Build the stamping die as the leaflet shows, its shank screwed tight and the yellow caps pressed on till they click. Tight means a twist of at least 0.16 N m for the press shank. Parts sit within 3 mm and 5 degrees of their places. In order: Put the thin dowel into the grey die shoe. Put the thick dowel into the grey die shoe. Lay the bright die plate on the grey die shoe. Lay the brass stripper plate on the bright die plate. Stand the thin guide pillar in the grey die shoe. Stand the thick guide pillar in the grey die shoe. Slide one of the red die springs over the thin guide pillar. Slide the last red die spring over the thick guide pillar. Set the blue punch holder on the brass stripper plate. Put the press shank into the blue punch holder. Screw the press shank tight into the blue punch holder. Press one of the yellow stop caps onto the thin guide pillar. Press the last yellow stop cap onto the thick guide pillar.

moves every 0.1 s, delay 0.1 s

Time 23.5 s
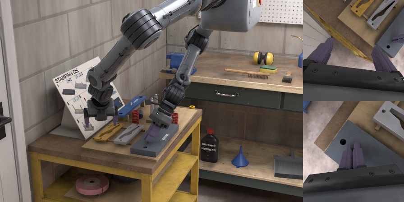C520 R495700692449583476457500590007e552618783 L452671667491582557599500516094e494563584

hold
hold
hold
R500499500
R502496501
R503492502
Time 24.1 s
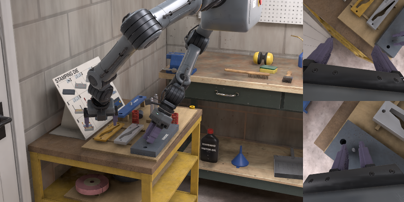C520 R495700692449583476457500590028e552618783 L452671667491582557599500516094e494563584

R505486502
R505483509
R506485523500503500500
R507490538500506499500
R510494547500508499500
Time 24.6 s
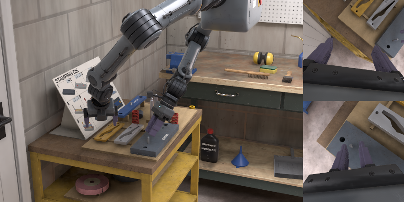C520 R498694695449582476458500591028e553616790 L452671667491582557599500516094e494563584

R512497552500510500500
R513499554500511500500
R513500554500510500500e522487534
R513500553500509500500
R514500553500509500500
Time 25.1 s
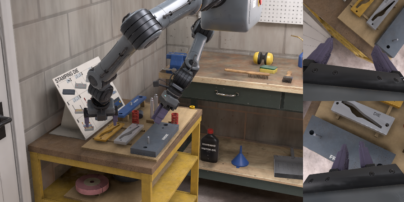C520 R504691725446583486476500597028e562610810 L452671667491582557599500516094e494563584

R513500554501510500500
R513500554501510499500
R513500553500510500500
R513500554500509500500
R514500553500509500500
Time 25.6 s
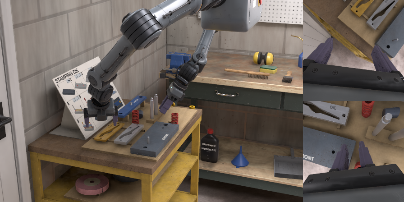C520 R511691751445583496492500600028e575600826 L452671667491582557599500516094e494563584

R513500554500510500500
R513500553500510500500
R512500553500510499500
R510500554500510499500
R503500552501510500500
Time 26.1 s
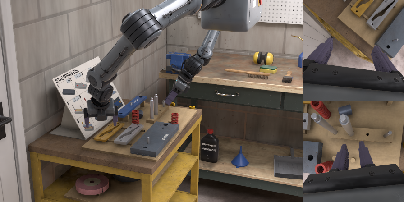C520 R518691781445584506510500599028e589588837 L452671667491582557599500516094e494563584

R490500544500510500500
R481502534500508500500
R482506523500505500500
R489508513500503499500
R495504505
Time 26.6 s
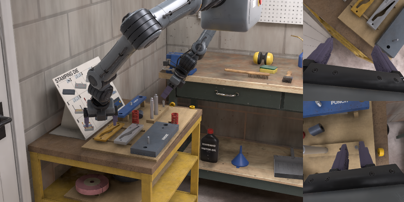C520 R514692806447584515528500596028e592583840 L452671667491582557599500516094e494563584

hold
hold
hold
R501505500500500501500
R502511500
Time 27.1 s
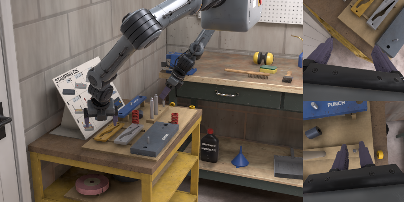C520 R512693807448584516529500596028e591584839 L452671667491582557599500516094e494563584

R503516499
R501517500501501501500e492510495
R500515500
R499510500500500500500
hold
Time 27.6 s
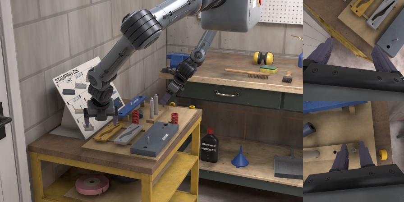C520 R513701807447583517530500596028e588588837 L452671667491582557599500516094e494563584

hold
hold
R500500500500500500472
hold
hold
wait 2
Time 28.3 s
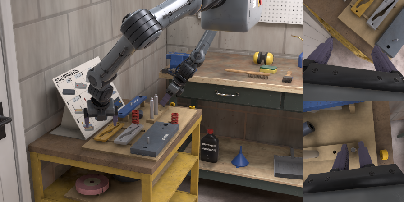C520 R513702807447583516529500596026e588589837 L452671667491582557599500516094e494563584

hold
hold
hold
R500497500
R500491500
R500485501
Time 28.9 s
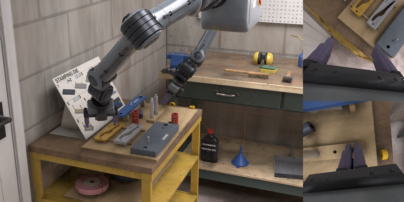C520 R513702807447583516529500596009e588588837 L452671667491582557599500516094e494563584

R500479500
R507479496500498500500
R518482490500496500500
R523489477500493500500
R518496461500490500500
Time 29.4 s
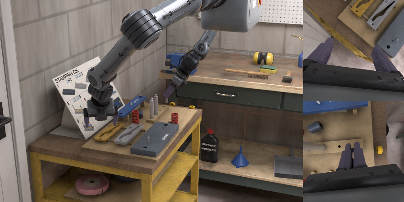C520 R518691804447583514525500597009e593582840 L452671667491582557599500516094e494563584

R507499449500490500500
R495499446500491500500
R490500446500491500500e477522487
R488500446500490500500
R488500445500490500500
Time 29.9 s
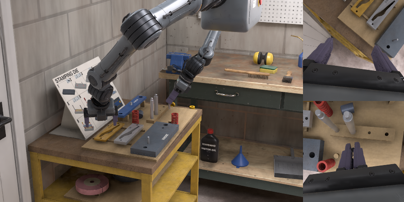C520 R519690776445583504507500600009e589590836 L452671667491582557599500516094e494563584

R489500445499491500500
R489500446499491500500
R489500447500491500500
R490501450500492500500
R493504457500493500500
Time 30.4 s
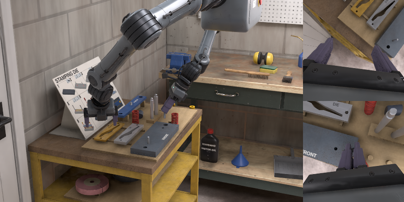C520 R513690746445583494489500599009e575602825 L452671667491582557599500516094e494563584

R495507468500495500500
R498508479
R500506488
hold
R500500499
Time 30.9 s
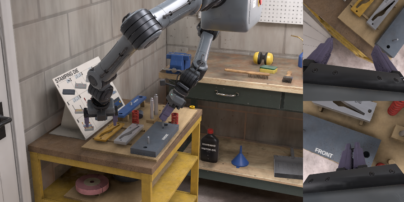C520 R511694733446584491484500599009e569609815 L452671667491582557599500516094e494563584

hold
hold
R500501500
R500502500
R500503500
R500504500
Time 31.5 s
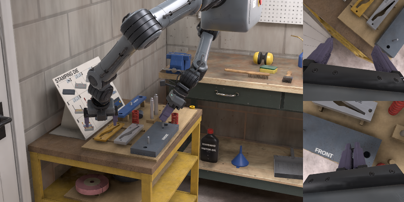C520 R511694733446584491484500599009e568610814 L452671667491582557599500516094e494563584

R500505500
R500505500
R500505500
R500505500
R500506500
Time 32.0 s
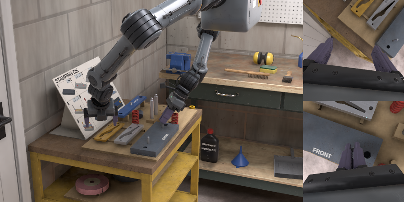C520 R511697733446584491484500599009e568610813 L452671667491582557599500516094e494563584

R500506500
R500505500
R500505500
R500505500
R500505500
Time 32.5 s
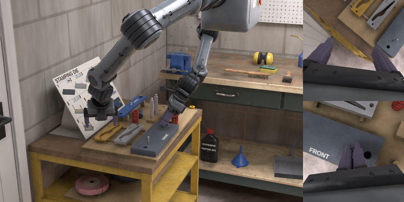C520 R511700733446584491484500599009e568611812 L452671667491582557599500516094e494563584

R500504500
hold
hold
R500500499
hold
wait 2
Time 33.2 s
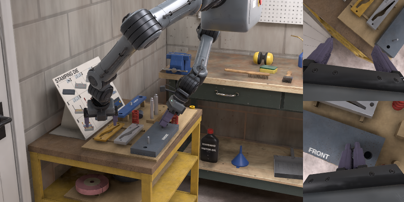C520 R511701733446584491484500599009e568612812 L452671667491582557599500516094e494563584

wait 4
R500500500500500500529 L500500500499500500482
hold
L500500500500500500500
hold
hold
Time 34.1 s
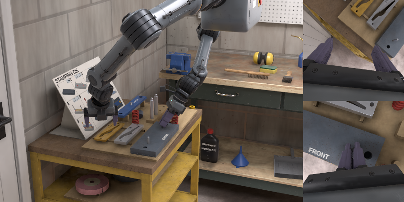C520 R511701733446584491484500599009e568612812 L452671667491582556599500516091e494563584

hold
R500500500
hold
R500499500 L501501502
R500496500 L503504509500502500500
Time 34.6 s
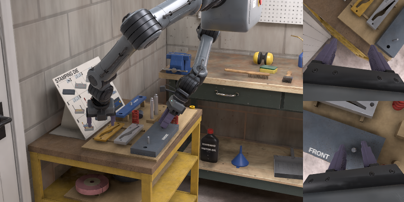C520 R511700733446584491484500599038e568612812 L452671667491582556599500516076e494563584

R500491501 L507507517500505500500
R500483501 L511512527499507500500
R499478503 L515515534499509500500
R495476512500504500500 L516517539499510500500
R492476522500509501500 L516518540499511500500
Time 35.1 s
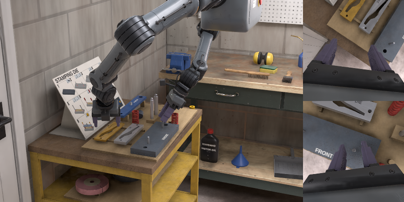C520 R510692734446584492485500599038e568609815 L457677680498583556600500504076e489569590

R490476527500512501500 L517518541499511500500
R489477529500514501500 L517517540499510501500
R488477532500515501500 L517518540499510500500
R488478533500516501500 L517518540499511500500
R488480533501516501500 L517517541499511500500
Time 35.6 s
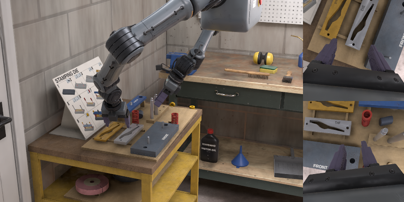C520 R505681748444583504506500600038e573604822 L465686700508583555599500486076e481581607

R489484531501515501500 L516517539498511500500e488514542
R490490529500512501500 L515516536499510500500
R491497527500510501500 L513515532499508501500
R493505521500507501500 L511513524499505500500
R494509513500504500500 L507508517500502500500
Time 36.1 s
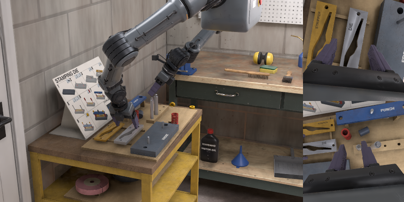C520 R499674766446582519533500594038e579603825 L474696722518585550594500466076e475589628

R497507506 L503504508500501500500
R499502501
hold
hold
L501504502
L502510503501500501500
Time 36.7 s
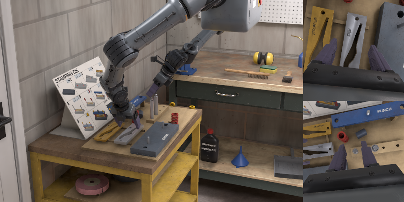C520 R498676768446582520535500594038e580603825 L476697726519585550594500465076e475591634

L502515502
L500517500
L499513501
L500510500
hold
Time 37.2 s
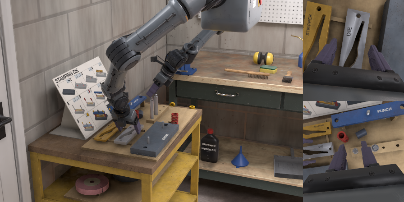C520 R498676768446582520535500594038e580603825 L476704727518584550594501465076e477595637

hold
hold
hold
L500500500500500500460
L500500500500500500460
L500500500500500500460
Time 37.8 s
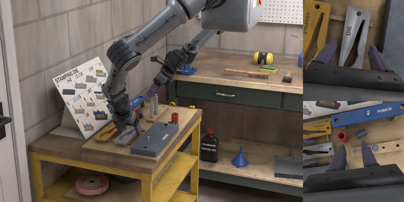C520 R498676768446582520535500594038e580603825 L476706726518584550594501465076e478596638

L500500500500500500460
L500500500500500500460
L500500500500500500490
L500499500500500500490
L500491500500500500490
L502482499
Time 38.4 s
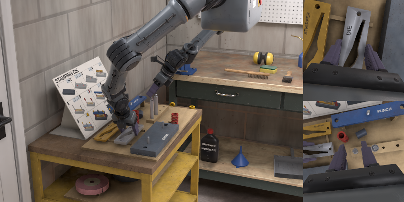C520 R498676768446582520535500594038e580603825 L476706726518585550594501465056e478596637

L508474498
L517471493
L527471490
L533472488501500499500
L537476486
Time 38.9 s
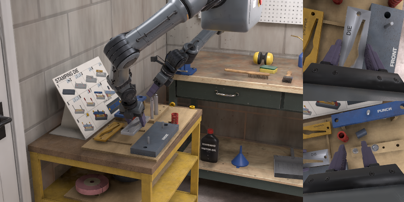C520 R498676768446582520535500594038e580603825 L486693723518585550594501465056e476591628

L538482486500500499500
L535493487
L529502490
L519508493
L509508496
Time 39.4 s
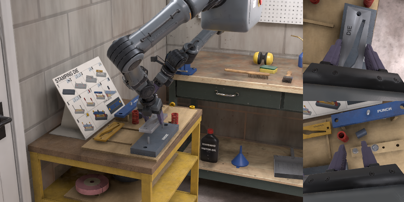C520 R498676768446582520535500594038e580603825 L503688717518585550594500465056e480590618

L502504498
L500500499
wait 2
L499498500
L499500500501501500500
L499502500
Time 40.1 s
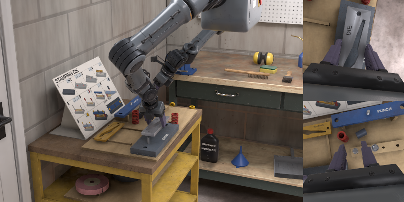C520 R498676768446582520535500594038e580603825 L505691716519585550594500465056e481592618

L500503500
L499503500
L499503500
L499503499
L500504499
